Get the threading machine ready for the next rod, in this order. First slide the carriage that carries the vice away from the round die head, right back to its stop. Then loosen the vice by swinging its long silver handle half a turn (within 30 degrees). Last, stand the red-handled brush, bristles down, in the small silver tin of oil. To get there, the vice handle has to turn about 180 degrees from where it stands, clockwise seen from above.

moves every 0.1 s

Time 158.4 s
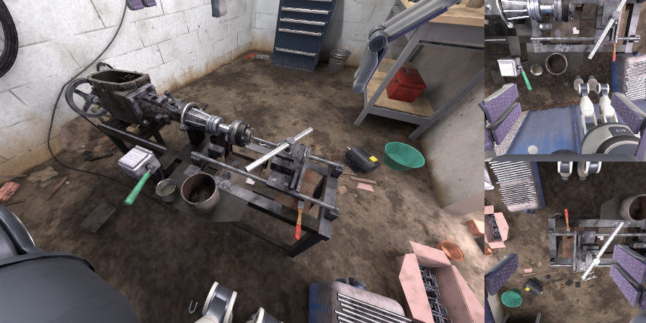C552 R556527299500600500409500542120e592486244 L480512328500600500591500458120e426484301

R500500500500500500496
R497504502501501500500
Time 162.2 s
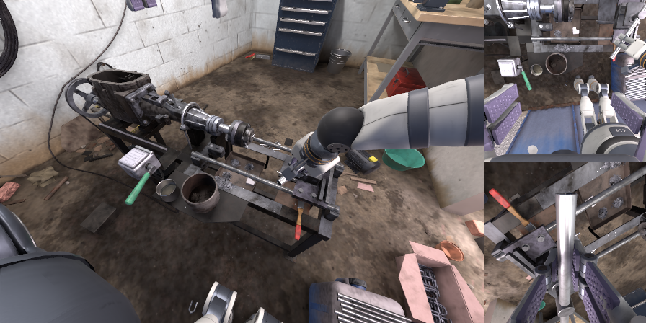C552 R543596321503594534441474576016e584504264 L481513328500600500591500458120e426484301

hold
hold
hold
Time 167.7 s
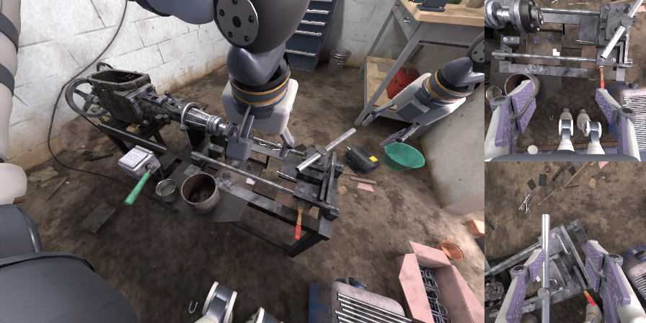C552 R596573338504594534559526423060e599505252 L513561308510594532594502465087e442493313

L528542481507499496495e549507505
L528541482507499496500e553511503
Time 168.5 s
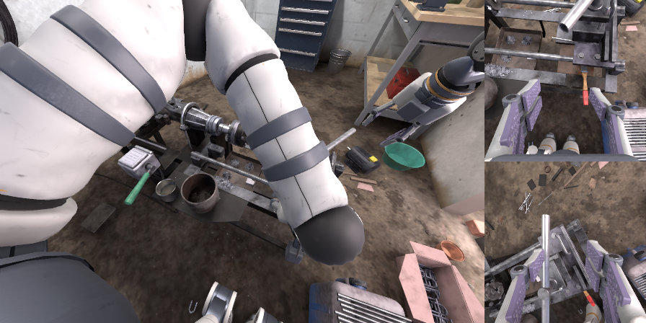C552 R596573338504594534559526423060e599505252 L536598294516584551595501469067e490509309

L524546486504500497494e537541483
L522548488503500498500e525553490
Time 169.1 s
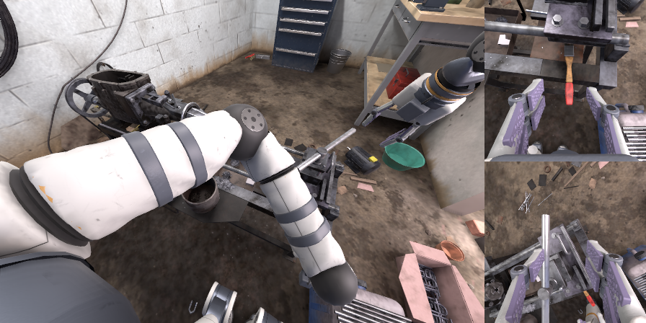C552 R596573338504594534559526423060e599505252 L548628287516582554595501470061e502544302

L507523497e500522493
L503511499
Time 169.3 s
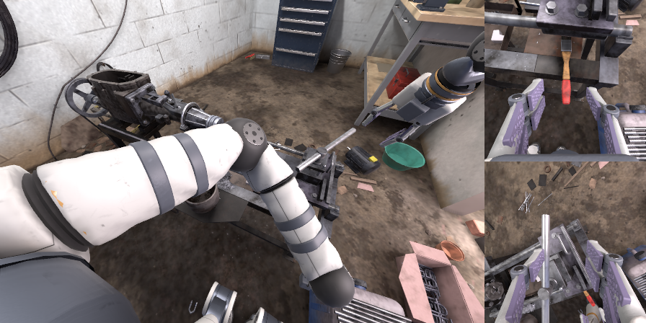C552 R596573338504594534559526423060e599505252 L549631287517582555595501470061e502550300

L501503500
hold
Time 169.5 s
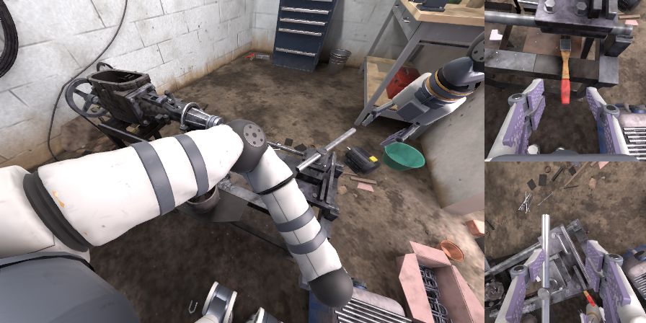C552 R596573338504594534559526423060e599505252 L549632287517582554595500469061e502550300

hold
L501508503500500500495
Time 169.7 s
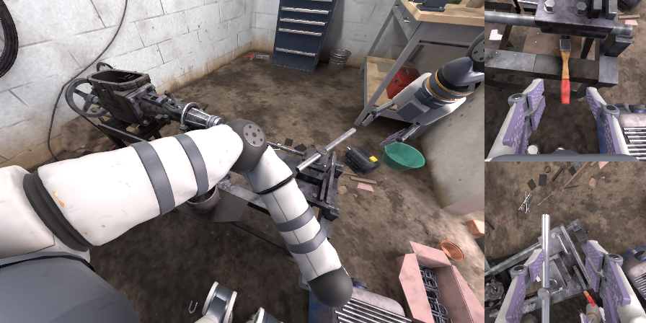C552 R596573338504594534559526423060e599505252 L549632287518582554595500469061e502550300

L502517505500500500488
L502524507
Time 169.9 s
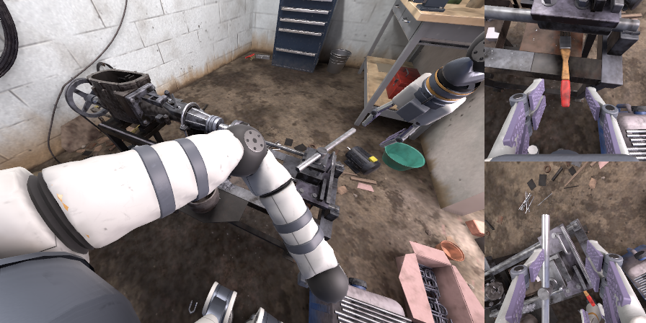C552 R596573338504594534559526423060e599505252 L550637288517582555595500470052e502552299

L503527509500500500486
L502524508
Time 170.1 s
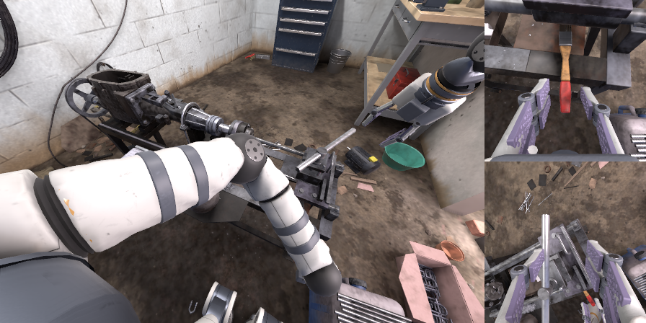C552 R596573338504594534559526423060e599505252 L551643290517582555595501470045e502555297

L501517505
L501509503
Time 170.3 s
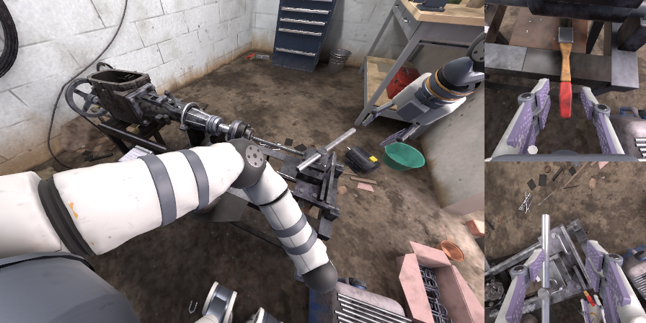C552 R596573338504594534559526423060e599505252 L551646291517582555595500470045e502558296

L501505502500501500460
L501502501500501500460
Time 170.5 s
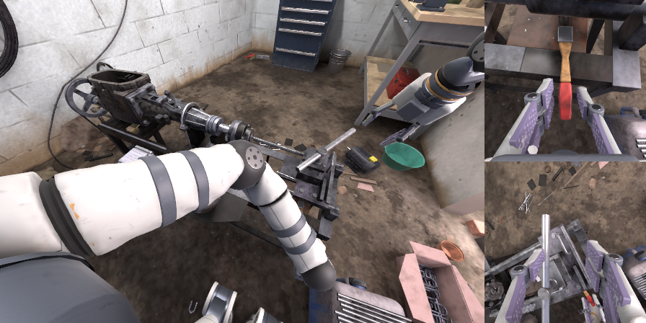C552 R596573338504594534559526423060e599505252 L551647292517582555595501469023e502558296

L500501500500500499466
hold
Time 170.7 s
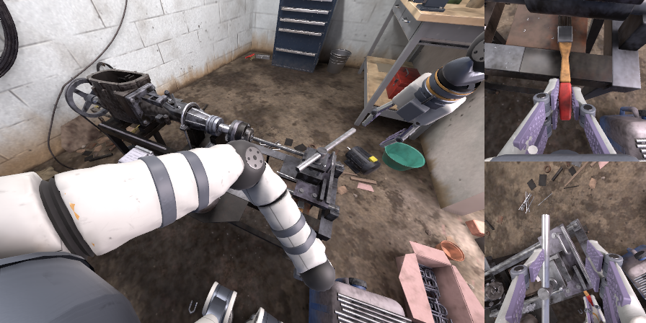C552 R596573338504594534559526423060e599505252 L551647291518582555595500469017e502558296

hold
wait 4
L499493497497500501500
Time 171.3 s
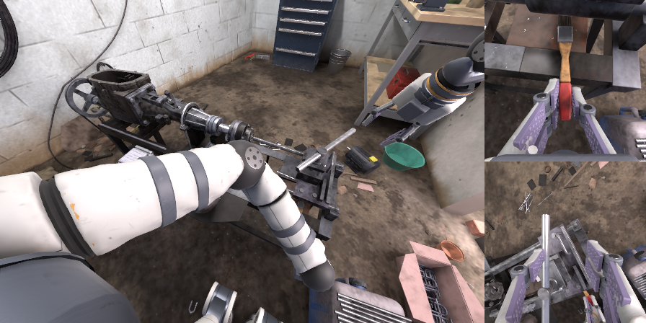C552 R596573338504594534559526423060e599505252 L551647291518582555595500469017e501558296

L498486493494500502500
L495478485490500504500e494486513
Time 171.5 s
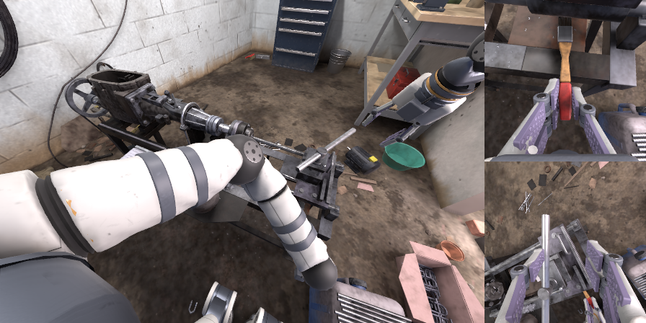C552 R596573338504594534559526423060e599505252 L551644290517584551595499469017e501556298

L492473477486500505500
L490471473483500506500
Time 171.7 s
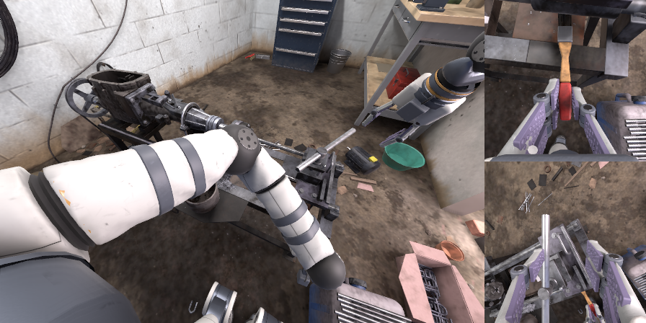C552 R596573338503594534559526423060e599505252 L549638285514589542595499469017e499553302

L488471474482500506500
L482469481482500507500
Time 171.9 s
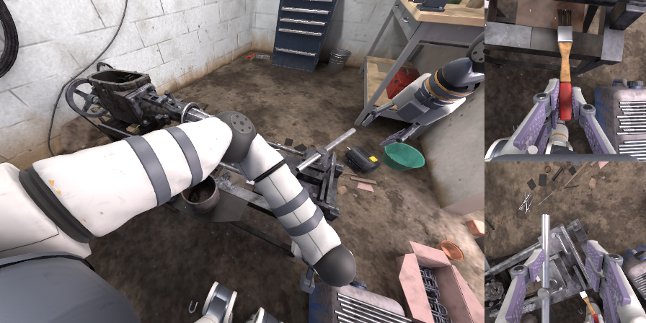C552 R596573338503594534559526423060e599505253 L546632279511595530595499469017e497549305

L476467492483500507500e474483525
L469466504484500506500e463483529
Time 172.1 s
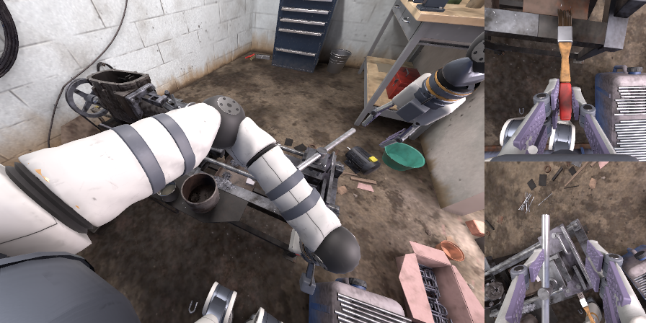C552 R596573338503594534559526423060e599505252 L541625277506598518595499469017e491544310

L464466513485499506500e455481529
L462466518485499506500e450480526
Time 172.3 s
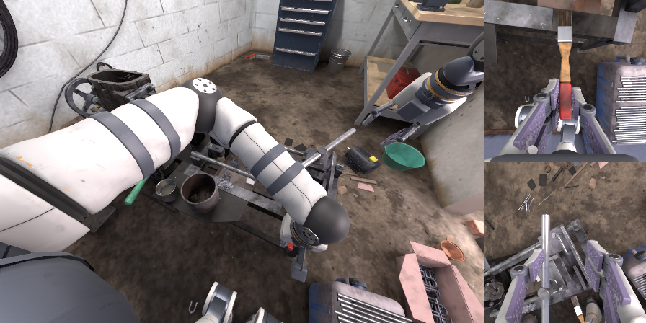C552 R596573338503594534559526423060e599505252 L536619279504599510595499469017e482540317

L462467518485500506500e449482520
L462467518485500506500e449483515
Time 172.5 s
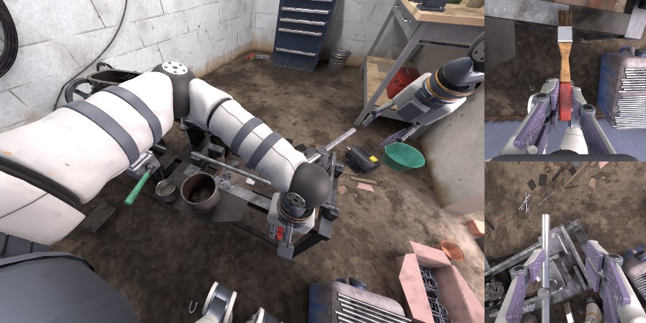C552 R596573338503594534559526423060e599505252 L526610283500600496595499469017e471537321

L461466519485500506500e451484510
L460468519486500506500e451488506
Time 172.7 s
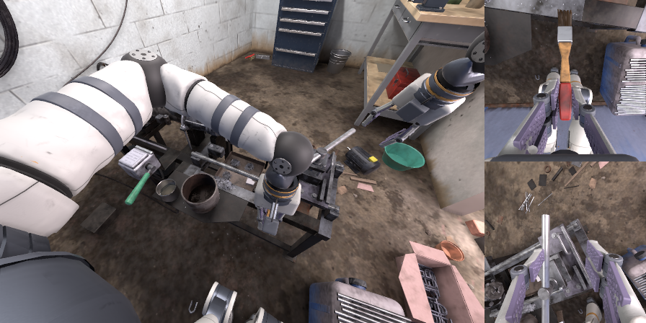C552 R596573338503594534559526423060e599505253 L517603288496599485595499470017e459533324

L459469519486500506500e452490502
L457472519486501506500e452492499
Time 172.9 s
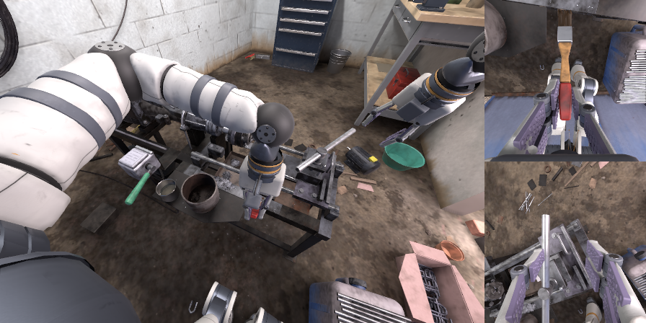C552 R596573338503594534559526423060e599505252 L509596292493597476595499470017e448531324

L455476519487501506500e456495496
L453479519487500506500e457497493
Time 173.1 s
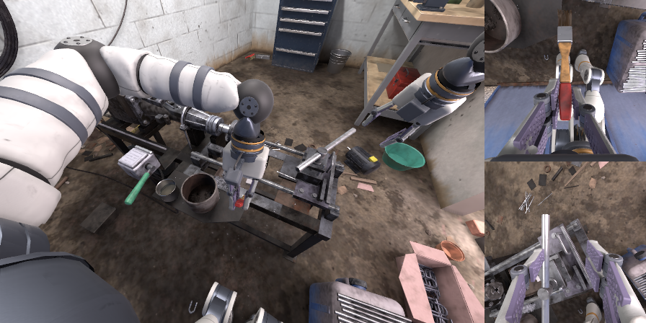C552 R596573338503594534559526423060e599505252 L499591295490594466595499469017e438529323

L452482519488500505500e459498490
L450487519489501505500e462499488
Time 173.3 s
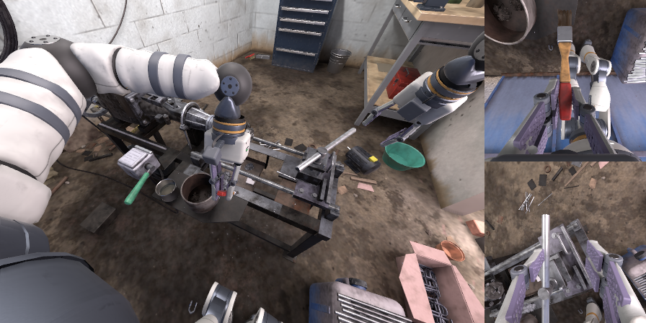C552 R596572338503594534559526423060e599505252 L489587299488590458595499470017e429529321

L449490520490501505500e466500487
L449492519490501505500e468502486
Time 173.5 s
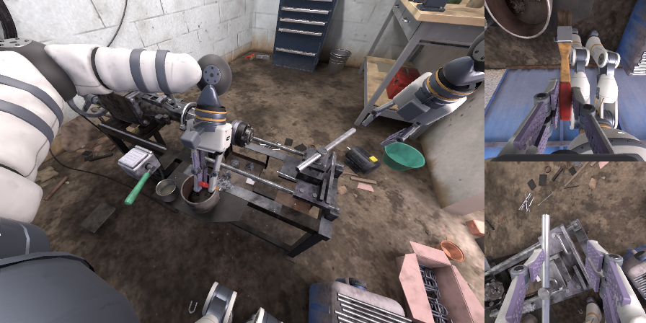C552 R596573338503594534559526423060e599505252 L479584304486586451595499470017e421529318

L449494519490501505500e472501486
L448495519491500504500e476495486
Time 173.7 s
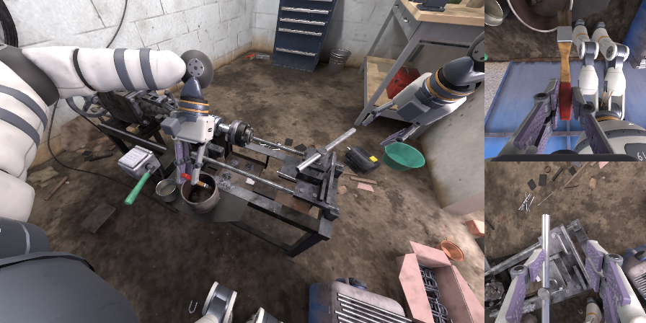C552 R596573338503594534559526423060e599505252 L468583308483582445595499470017e415530315

L448495519491500504500e481490488
L449494519491501504500e486487490
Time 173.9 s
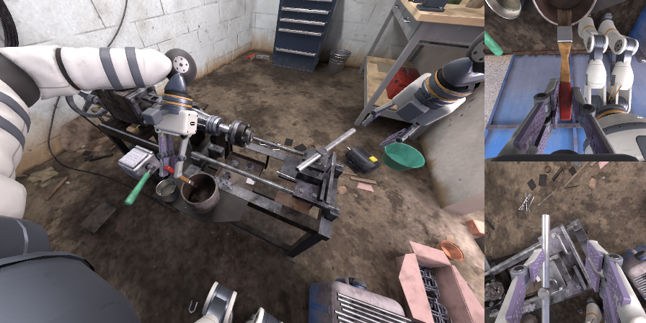C552 R596573338504594534559526423060e599505252 L457582312482578439595498470017e410528312

L449494519491501505500e491488493
L449495519491501505500e495486495
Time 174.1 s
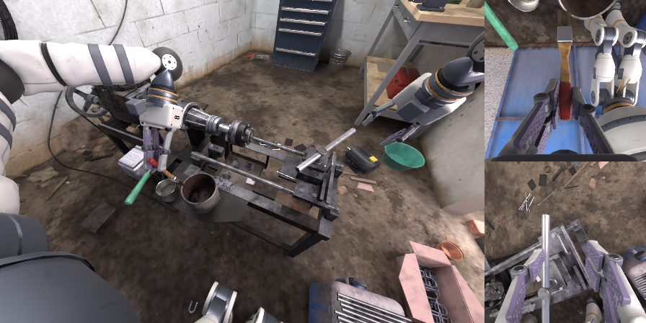C552 R596573338504594534559526423060e599505252 L446581316481573434596499470017e407525310

L451500519491502504500e502486501
L462513518491502504500e516489510
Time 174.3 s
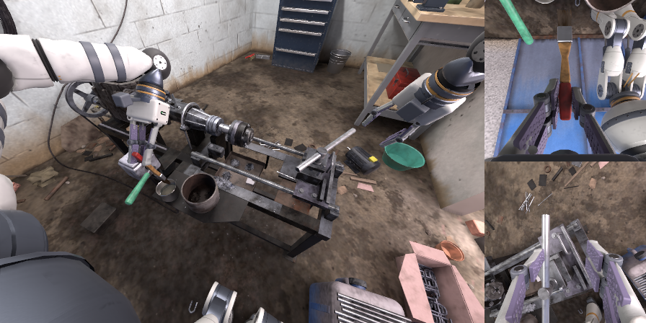C552 R596573338504594534559526423060e599505252 L436581320479567429595498470017e408522310

L475527516492501505500e527497517
L488528511495501504500e528501517
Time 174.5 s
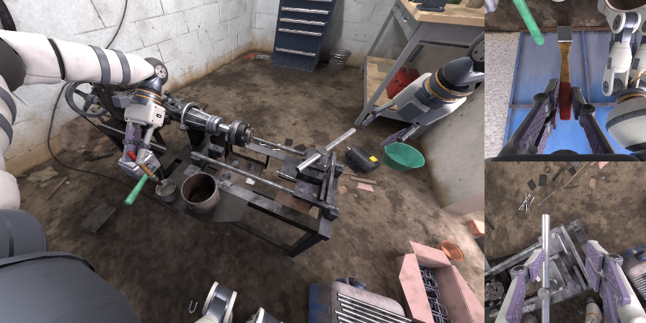C552 R596573338504594534559526423060e599505252 L430586323477561424595499470017e413522313

L496521506498501502500e520504512
L499511503500501501500e512500506
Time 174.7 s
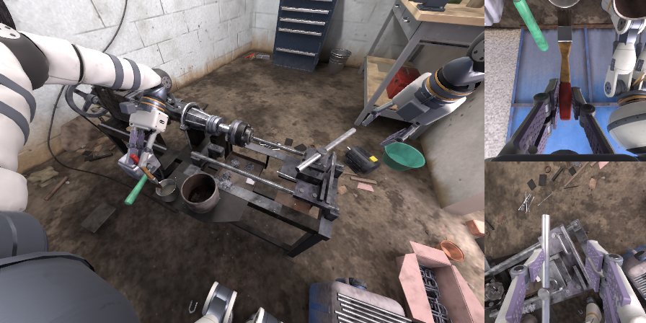C552 R596573338504594534559526423060e599505252 L429591324476559423595499470017e418523316

Le505500503
hold
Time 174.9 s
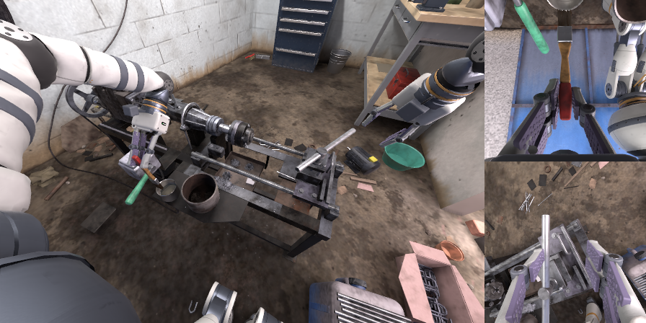C552 R596573338504594534559526423060e599505253 L429592325475559423595500469017e419523317

hold
L500508499
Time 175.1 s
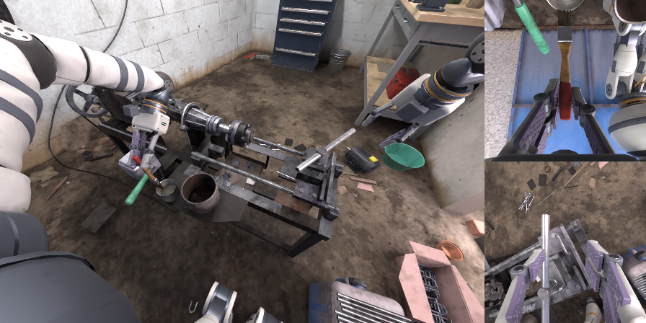C552 R596574338504594534559526423060e599505253 L429592325475559423595500469017e419523317

L500518499e509505505
L499527498
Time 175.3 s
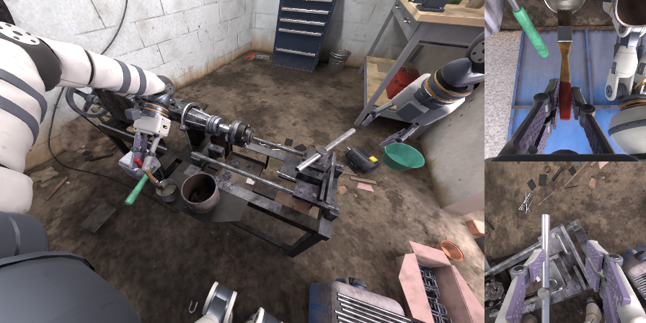C552 R596573338504594534559526423060e599505253 L429596324475559423595500469017e421524318

L499532498
L499529498
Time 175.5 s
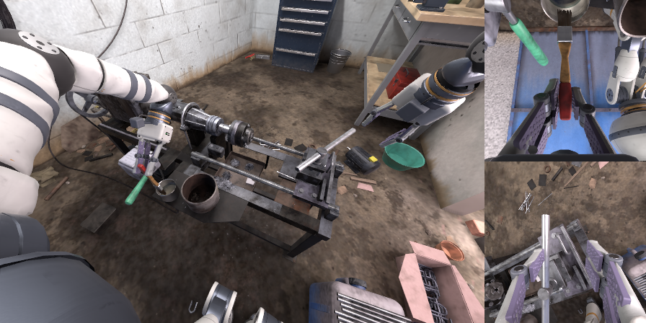C552 R596573338504594534559526423060e599505253 L429603324475558423595500470017e423527319

L500523499
L500516499
